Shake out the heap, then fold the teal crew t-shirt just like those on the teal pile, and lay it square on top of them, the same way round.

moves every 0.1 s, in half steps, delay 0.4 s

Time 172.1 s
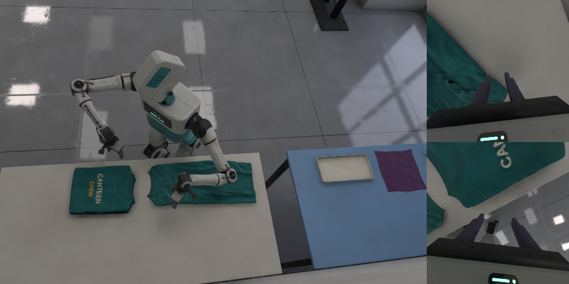C564 R407924424500600500413500549080e364846484 L502920349487596477453473416039e573893385

R567502485500478500500 L465510509504530493500e480482477
R566502484500478500489 L464510510505530494500e478484477
R564502485500480500500 L467510510505530494500e476486479
R564502485500480500496 L467510510505530494500e475486480
R566504487499478499500 L467510510504530493500e472486480
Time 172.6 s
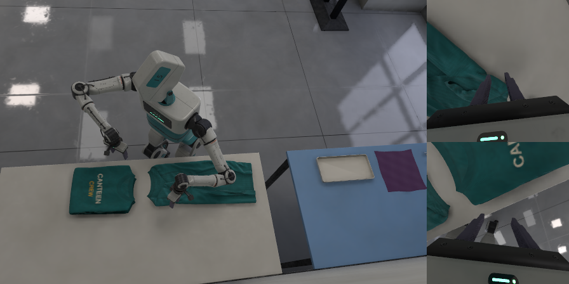C564 R416925422499600500408499540072e367845477 L497922350488597481439478424039e570890382

R566504487500478497496 L467508510504530493500e469488480
R564502485501480499500 L467508510505530494500e469488480
R566502484500480500495 L468510509505528494503e469486480
R566502484499478499500 L468510509505530494500e468486482
R564502485499480499496 L468508509504530493500e465484482
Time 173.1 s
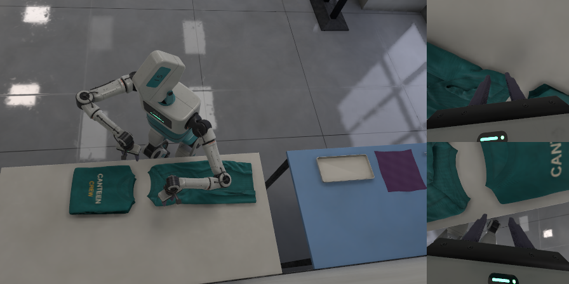C564 R434925418500600500402500520059e376845463 L488925353491599489418486444042e562886376

R564502485500480500500 L468510512504530493500e464484484
R564502485500478500496 L469510510504530493500e462484485
R566502487499480499500 L468510509505528494500e462482485
R560502487499482499500 L469508507505526494500e464482486
R538502491499488499500 L482504505503516497500e480488493
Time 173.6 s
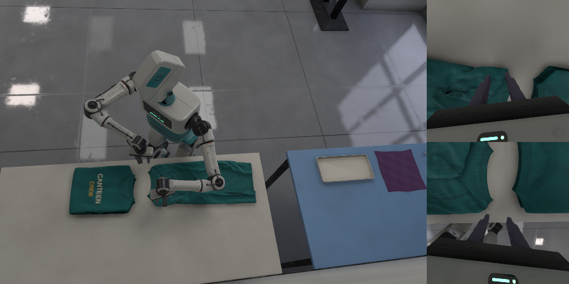C564 R453926414499600500400499500050e389846451 L479927356496600496405495469042e552883370

L495500503501506499500
hold
hold
hold
hold
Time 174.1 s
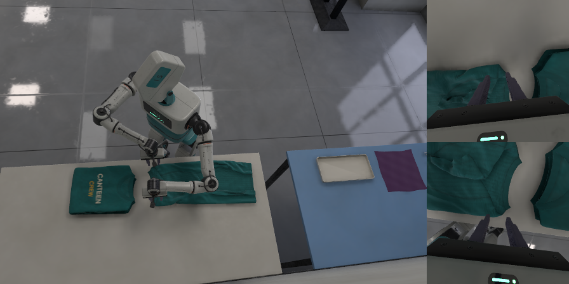C564 R465926411500600500401500487046e399847445 L473929357500600500401500487045e545879368

R500512500 L500512500
R503526500 L501524499
R504532498 L501528499
R504530498 L501526499499500501500
R503530500 L501526499
R503530500 L501526499
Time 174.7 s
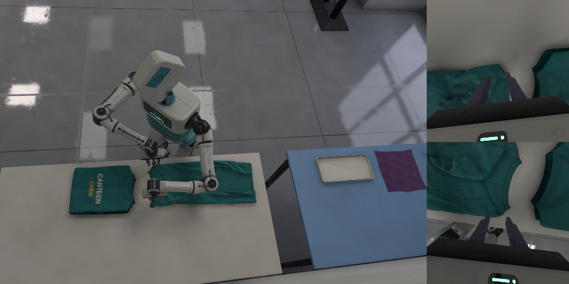C564 R465928411500600500401500487046e399849444 L473931357500600500401500487045e546880368

R503530500 L500526497
R503530500501500501500 L501526499
R503530500 L500526500
R503528500 L500524500
R501518499 L500514500
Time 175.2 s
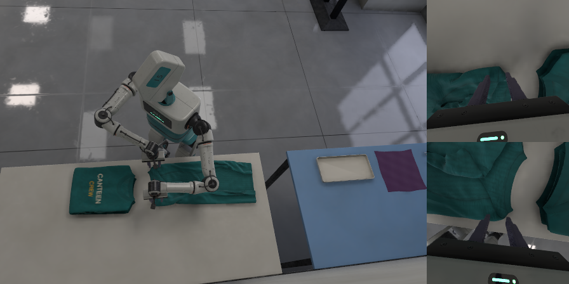C564 R466937411500600500401500487046e400854443 L473938357500600500401500487045e547883369

hold
hold
hold
hold
R500502500 L500504500
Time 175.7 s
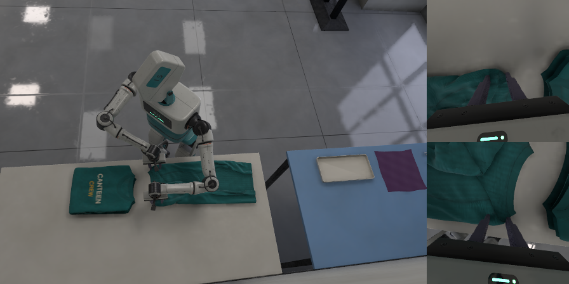C564 R466943411499600500401499487046e401857442 L474943357500600500401500487045e547884370

L500506500
R500504500 L500506500
R500504500500500500490 L500506500500500500492
R500504500500500500490 L500508500
R500504500500500500490
hold
R497504500500500500504
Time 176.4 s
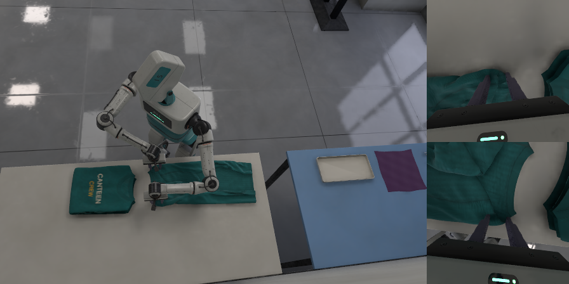C564 R466944411499600500401500487046e401857443 L474944357500600500401500487045e547884370

R497506500
R497504500501500501497 L499508499500500503495
R497504500
L500506500
R500506500
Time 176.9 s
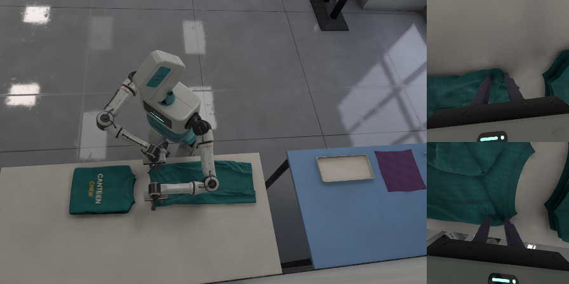C564 R467944411500600500401500487036e401858443 L474944357500600500401500487038e547885370

hold
hold
R497506500500500500493 L499508499500500500494
hold
hold
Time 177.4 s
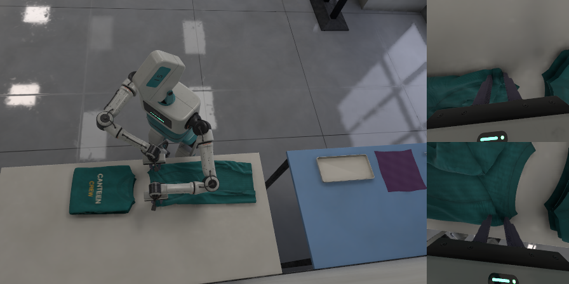C564 R467944411500600500401500487033e401858443 L474944357500600500401500487033e548884370

R496506499500500503500
hold
hold
R496508499500500503494 L499506501499500501493
hold
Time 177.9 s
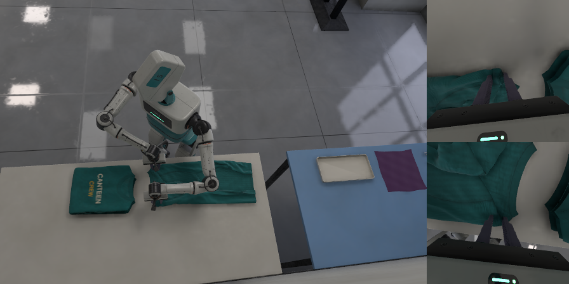C564 R467944411501600500401501487027e401858443 L474944357500600500401500487028e547885370

R494506500 L500508500
hold
hold
R496506499501500501500
R496506499501500501494 L500508500501500501495
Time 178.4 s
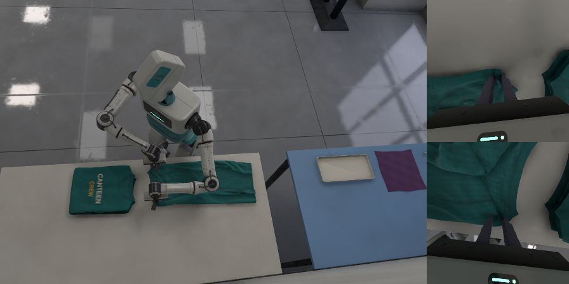C564 R467944411500600500401501487027e401858443 L474944357500600499401500487021e548885370

hold
hold
hold
R497508500500500503494 L497508500500500500493
hold
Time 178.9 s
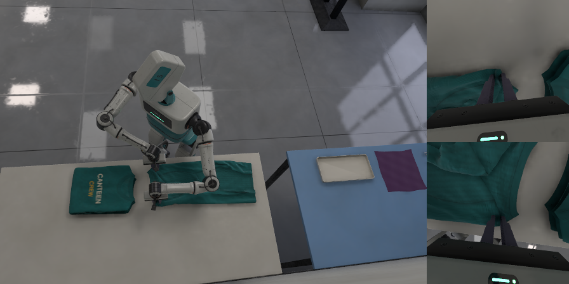C564 R467944411501600500401501487016e401858443 L474944357499600499401499487018e548884370

R494506500501500501496 L500508500500500500497
hold
R497508500500500500495 L500508500
R497508500
hold
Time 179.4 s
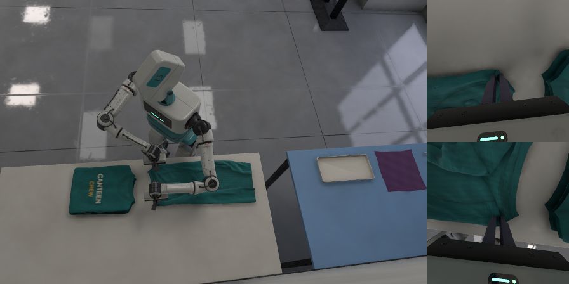C564 R467944411500600500401500487005e401858443 L474944357499600499401499487007e548884370

hold
hold
R497506500
L501506501
hold
hold
L500508500
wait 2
R497508500
hold
L500506500
hold
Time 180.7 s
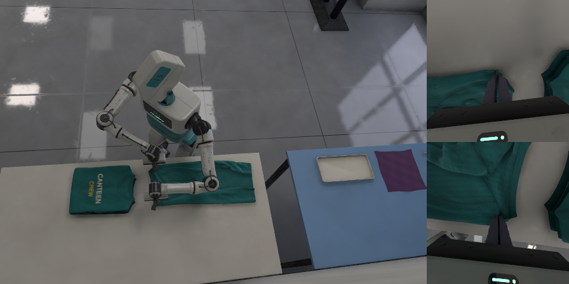C564 R467944411501600500401501487002e401858443 L473944357499600499401499487006e548885370

R497506500
hold
hold
hold
L501508499
hold
R497508500
L501506501
hold
R497506500
L501508499
hold
hold
L500506500
R497508500
hold
R497506500
hold
hold
hold
hold
R497508500
hold
R497506500
hold
hold
hold
hold
R497508500
hold
R497506500
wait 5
R497508500
hold
hold
hold
R499494499
R497486500500500503500
R499480501
R500478500
R499486499
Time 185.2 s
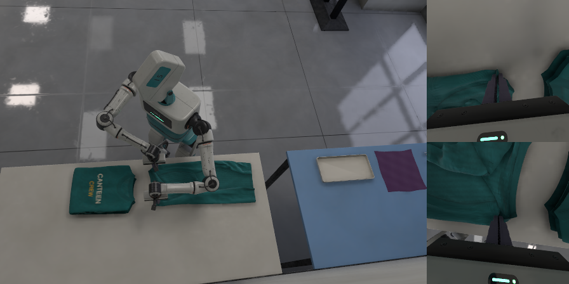C564 R467944411501600500401501487002e401858443 L473944357499600499401499487006e548885370

hold
hold
R500500500
hold
R499498499 L500504500
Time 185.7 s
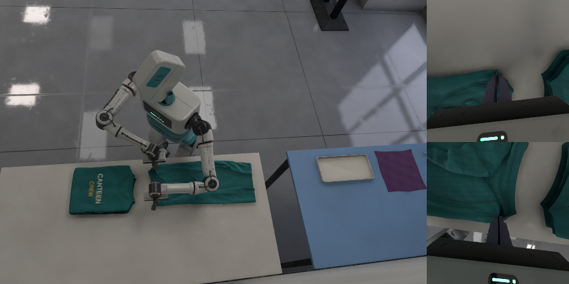C564 R466940411500600500401500487002e401855443 L473944357499600499401499487006e547885370

R499492499500502503500 L500490500501500501500
R497484497499502504500 L499476499502500504500
R497478497499500504500 L497468497
R496476499500500506500 L494464497500500503500
R491476498500500506500 L489464498500500506500
R490472496499500507500 L489464498500500508500
R489468498499500510500 L489464498499500510500
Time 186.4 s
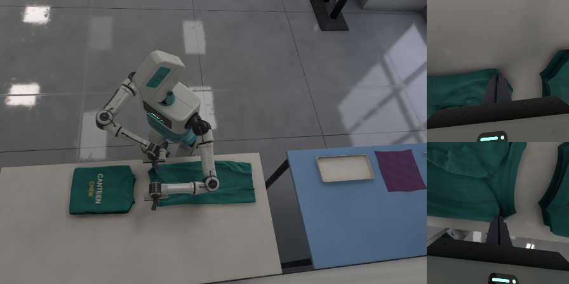C564 R466937411498600499401497488002e401853443 L473941356498600500401498487006e548883370

R489466498499500510500 L487464496499500510500
R487468496499500510500 L486464495498500509500
R484468497499500510500 L486464495498500509500
R486466498499500510500e504470504 L487464496499500510500
R487470496499500507500e504472504 L487468496500500508500
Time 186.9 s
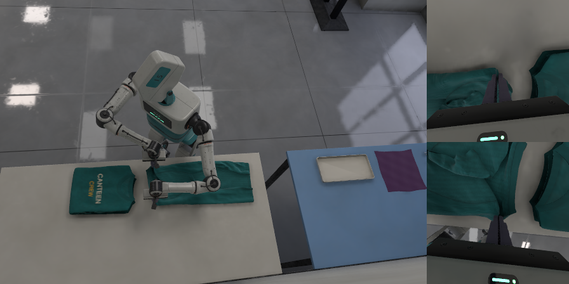C564 R463929410490600499401490487002e403847442 L470931356491600499401491487006e549880369

R493482499500500506500 L491480498
hold
hold
hold
hold
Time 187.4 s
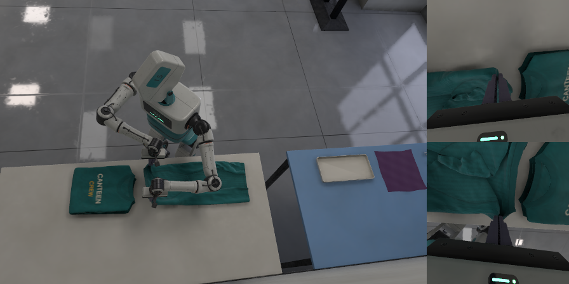C564 R460920409483598498402483488002e405841443 L467921355483599498402483487006e549878368

hold
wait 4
R487468494497498506500 L487466496499498507500
R474436490498496511500 L474434493496496513500
R470424489498496514500 L470420492497496516500
R470426489498498514500 L471422490497496516500
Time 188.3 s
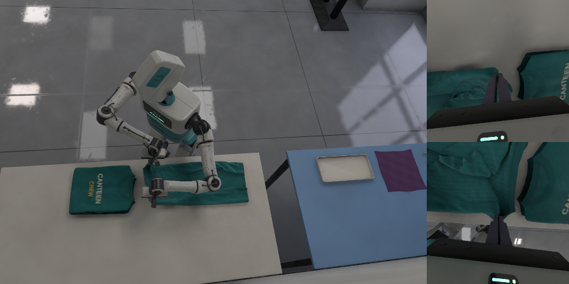C564 R460920409482598498402482488002e405841443 L467921355483599499402483487006e549878368

R470426489499496516500 L471422490497496516500
R468426490498496517500e514450515 L468422493497496516500
R468426493497496519500e518434525 L468424493497494516500
R467424495495496517500e521430530 L468424493495494517500
R466424496497496519500e522430536 L467424495497494519500
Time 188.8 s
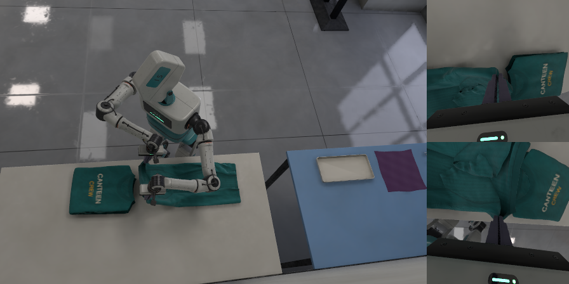C564 R453903406472596495405472485002e406831446 L460903352471596495406471484006e545872366

R466424496497496519500e522436536 L466424496497494519500
R467424495497494519500e525438538 L466424496494494519500
R466424496497494519500e523444540 L466424496494492519500
R466424496495496520500e526448543 L466422496497492519500
R466424496495496520500e526452543 L466422496497494519500
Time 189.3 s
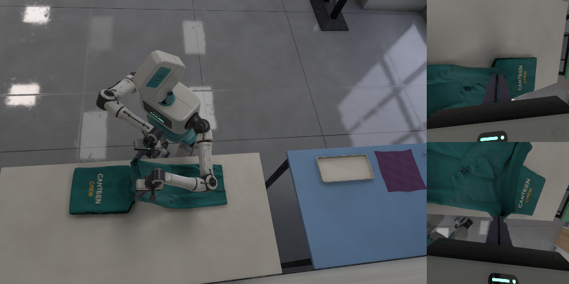C564 R444882405457590491412456483002e412812454 L451882351457590490413456481006e540865364

R464424495497494519500e528454544 L466424496495494517500
R461426495495496517500e522462541 L461426495494494519500
R457428494494496519500e512474535 L457428494494496519500
R453430493494496522500e503482527 L453430493494496519500
R447432493494498522500e499484526 L449432494493496520500
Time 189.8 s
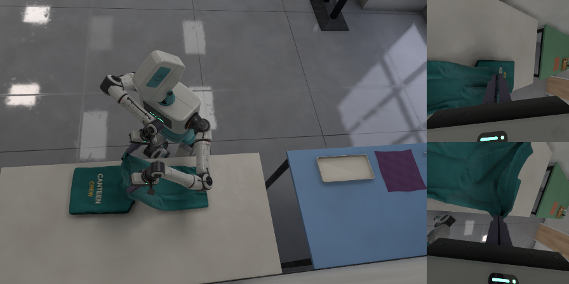C564 R434861403443581485422441480002e419798466 L442860350443580483423441477006e533858364

R446432494494498519500e496484526 L446432494493496520500
R447432493494496519500e494486524 L447432493493496520500
R444432493494496522500e494488524 L447432493493496520500
R446434494494498522500e496488523 L447432493493496520500
R447432493493498520500e496490523 L446432494493496520500
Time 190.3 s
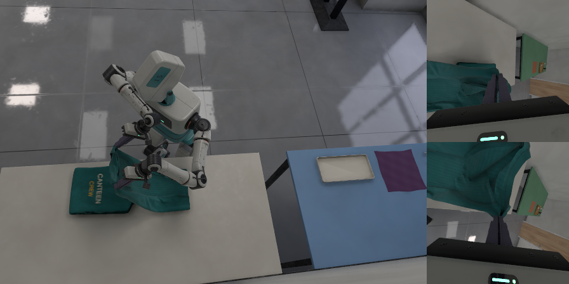C564 R421841402430568479434427481002e420793474 L429841348431568476435427478006e524851364

R447432493493498520500e496490523 L446432494493496520500
R452436494494498519500e495492520 L452436494494496519500
R471460496498498511500e496494513 L471460496495498512500
R491488498
hold
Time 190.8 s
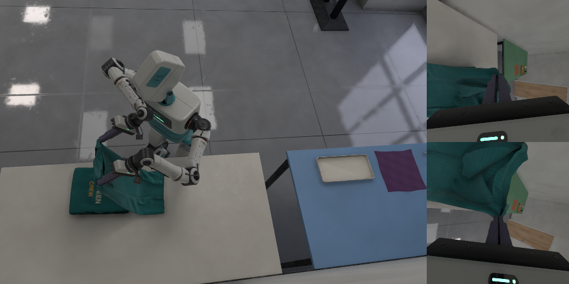C564 R407822400419553474449415484002e418790480 L414822346421553470450415482006e514844367

R501500501499500501500 L501500499
hold
R500500500
hold
hold
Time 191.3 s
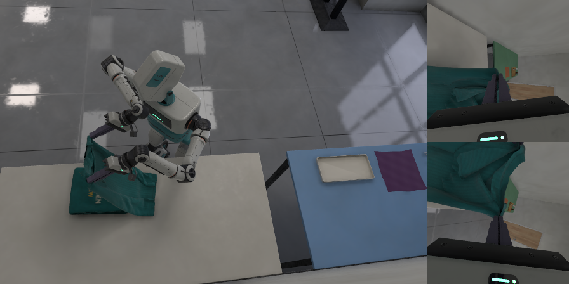C564 R401815399416547472455412485002e418789481 L409815345418547467456412483006e512842368

hold
hold
hold
hold
hold
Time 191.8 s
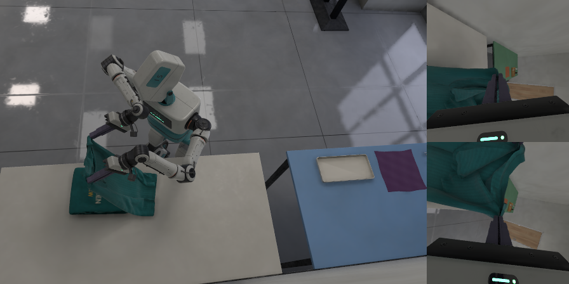C564 R401815399416547472456412485002e418789481 L409815345418547467456412483006e512842368

hold
R492484500499500504500 L493490499499500504500
R485468502499498507500 L487478499498498509500
R480460504498498509500 L483474501498498509500
R480460504495498509500 L483474501498500509500
R482462502496500510500 L484474499496500510500
R480462501496500510500 L484474499496498510500
R480464501498498509500 L483474498498498509500
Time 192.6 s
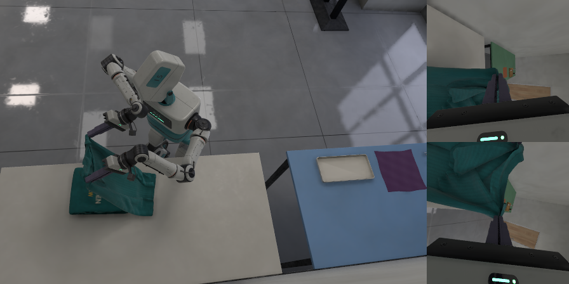C564 R399810399415543471459410486002e417788483 L407812345416543466460410484006e510841369

R476466503498498509500e499496516 L479476497498498509500
R470470500496498510500 L473480497495498509500
R466474499496498510500 L469482496495498509500
R463480499496498510500 L464482495496498510500
R462482498496498510500 L462484498496498510500
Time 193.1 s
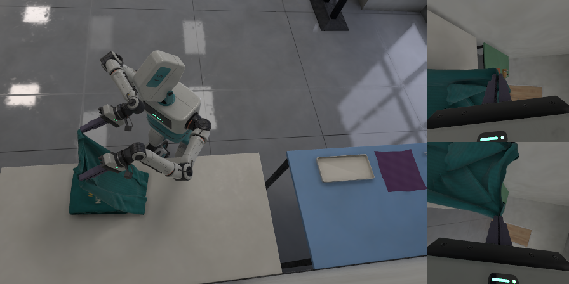C564 R393800400412535469467407488002e416787486 L402805345413535464468406486006e507840370

R460482496498498509500 L463484496496498507500
R460482499496500507500 L461482495496498507500
R460482499495498509500 L461482495496498510500
R463484499496498510500 L466486496496498510500
R477490498 L480492498497498506500
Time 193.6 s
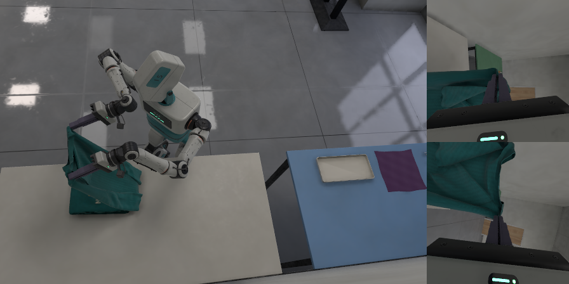C564 R383794399410527466475404490002e412788490 L392800343412527462476404489006e501839373

L493496499
hold
hold
hold
hold
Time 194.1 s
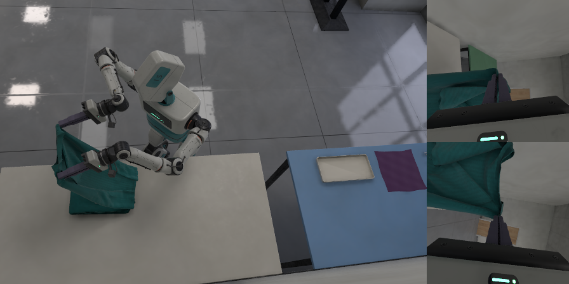C564 R375791399409521465480402492002e408788491 L385797343411521460481402491006e497838375

R500498500
hold
R500498500
hold
hold
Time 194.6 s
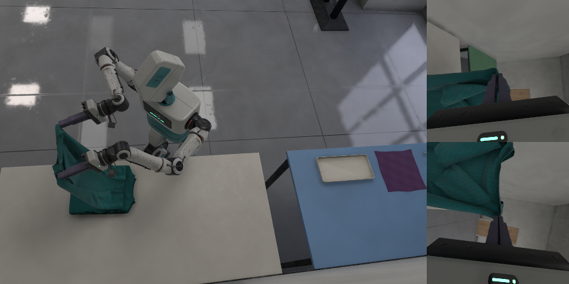C564 R375791399409521465480402492002e408788491 L385797343411521460481402491006e497838375

hold
hold
hold
hold
hold
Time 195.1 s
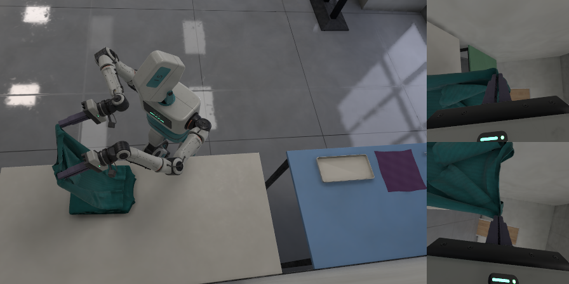C564 R375791399409521465480402492002e408788491 L385797343411521460481402491006e497838375

hold
hold
hold
hold
hold
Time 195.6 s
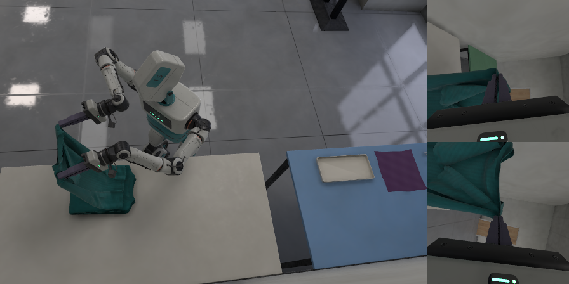C564 R375791399409521465480402492002e408788491 L385797343411521460481402491006e497838375

hold
hold
hold
hold
hold
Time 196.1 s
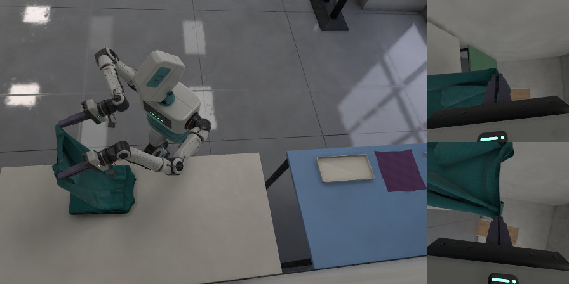C564 R375791399409521465480402492002e408788491 L385797343411521460481402491006e497838375

hold
hold
hold
hold
hold
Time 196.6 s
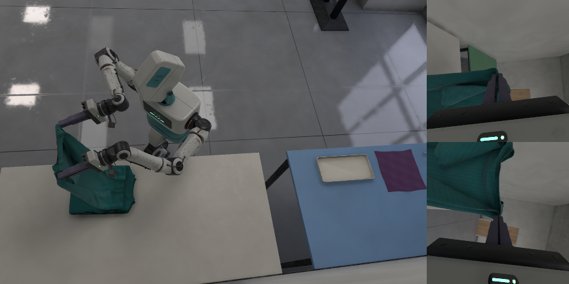C564 R375791399409521465480402492002e408788491 L385797343411521460481402491006e497838375

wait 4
R489516498e496500504 L489516498
R477532496 L474532496
R471538496 L467540495500498500500
R471538496500498500500e467514500 L469538496
R473538497e460520496 L470536497
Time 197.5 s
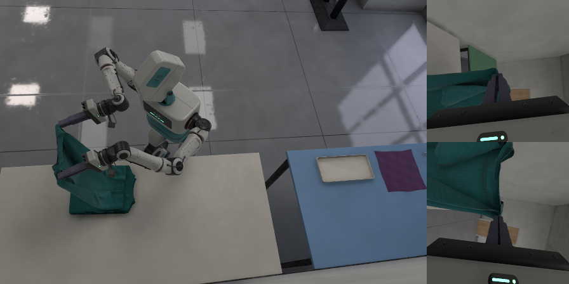C564 R374792399409521465480402492002e408788492 L384798342411521460481402491006e496838375

R473538497e464520495 L470536495
R473538497e474514499 L470536495
R474536496 L471536496500498500500
R474536496 L471538496
R473538497 L470538495
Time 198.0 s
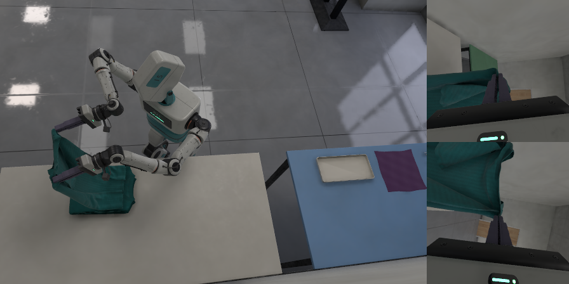C564 R367803398409521464480402492002e399792492 L375809341411521459481402491006e492844376

R471542496 L471538496501500499500
R474542496501500499500 L473542497
R476542497501500496500 L473544497500500497500
R474544499 L473542497500500497500
R473544497501500499500e483512501 L471542496
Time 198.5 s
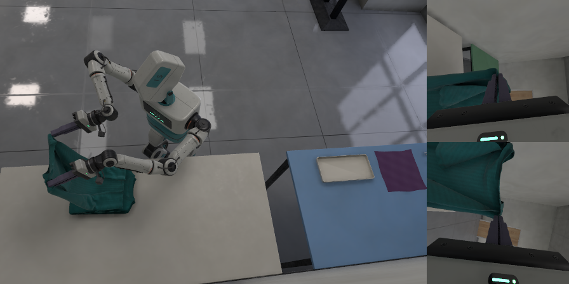C564 R359813397409521464480402492002e394796491 L367820340412521458481402490006e488848378

R474544496501498499500e486510501 L471544496503500497500
R476544497501500496500 L474544496
R474542499 L474542499500500497500
R474544496501500499500 L473544497500500497500
R474544496501498499500 L473544497503500497500
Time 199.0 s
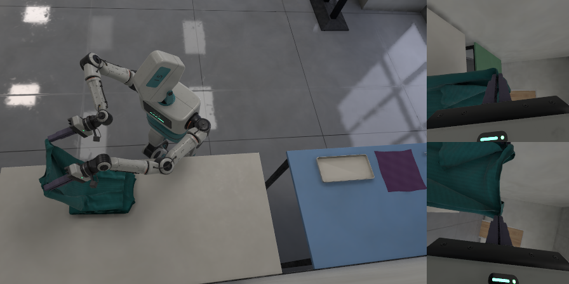C564 R352826396410524464478403491002e389800491 L359832338412524458478403489006e483851382

R473544497500500497500 L473542497
R476540497501500496500 L474538499501498499500
R486524498 L486524498
L496506499499500499500
hold
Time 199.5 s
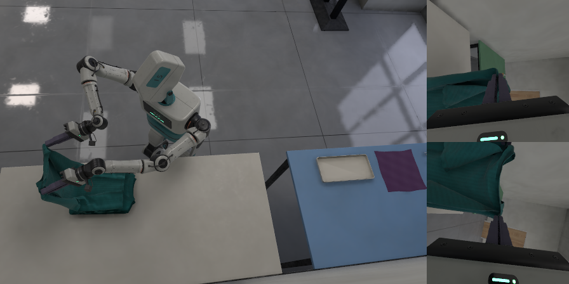C564 R345838395411527464475404490002e383805489 L352844338413527459476404488006e477853386

hold
hold
hold
L501498499
hold
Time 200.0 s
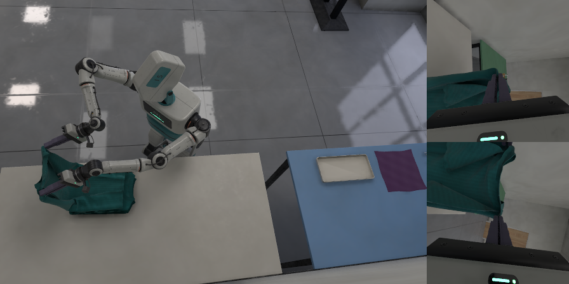C564 R343841394411528464474404490002e382806489 L350847338413528459475404488006e475853388

hold
hold
hold
hold
hold
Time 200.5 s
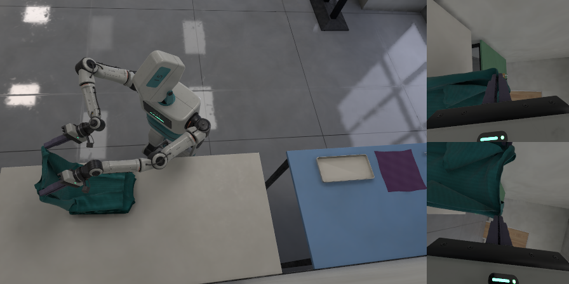C564 R343841394411528464474404490002e382806489 L350847337413528459475404488006e475853388

hold
hold
hold
hold
hold
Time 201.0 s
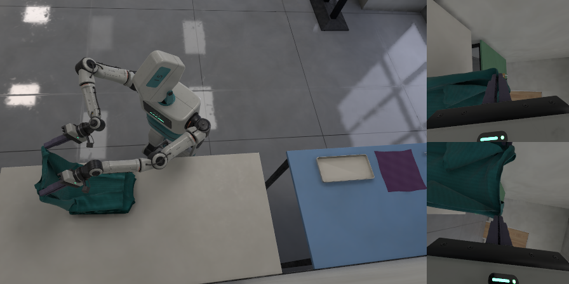C564 R343841394411528464474404490002e382806489 L350847337413528458475404488006e475853388

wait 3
R514518502500502500500 L511516499501502499500
R527534503501504499500e512498481 L524532500503504497500
R536540502503504497500 L533540500503504497500
R540538504 L537536504503504497500
R541536505501502496500 L537534507501504496500
R543534506501502496500 L539532505501504496500
R544534505503504494500 L541532502503504494500
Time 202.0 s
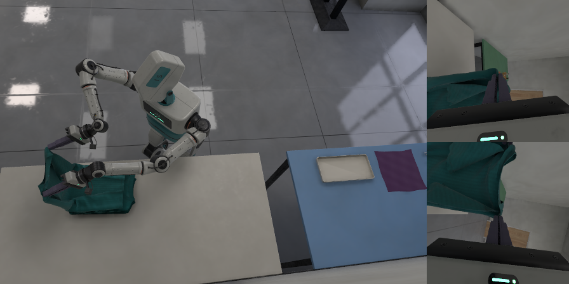C564 R348847395411529466473404489002e384806486 L354852337413530461473405487006e481859383

R544534505 L543532503
R544534505501502496500 L541532505503502497500
R544534505503502494500 L540534506503504494500
R543534506503502494500e517500475 L541532505
R544536505501502496500 L541534505501504496500
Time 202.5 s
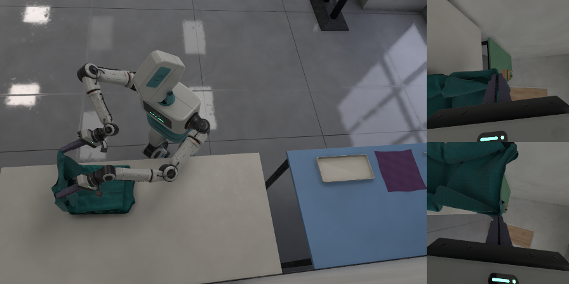C564 R360856396411533469469406489002e386807479 L366861339413534464469406487006e492869376

R544538505503504494500 L541536505503504494500
R544540505502504491500 L540538504504504493500
R546542506502504491500 L540538504504504490500
R546544506502504491500 L541538505504504490500
R546544506504504490500 L544540505504506490500e543506488
